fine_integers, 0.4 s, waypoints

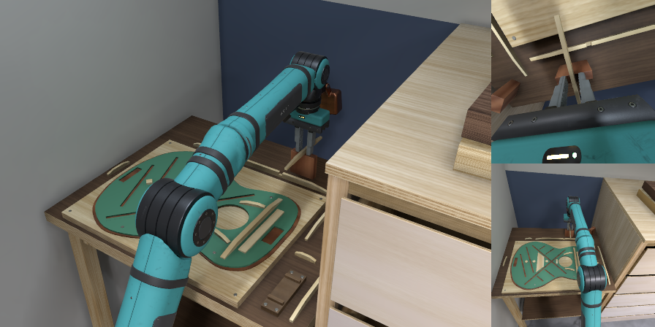R 916 -257 62, 0 0 -100, 37 93 0, 22. Camera -284 -397 822, 80 20 -56, 23 -97 -2
91591,-25710,6183,5833,30824,39,2183

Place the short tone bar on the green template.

91571,-25735,6186,5831,30821,41,0
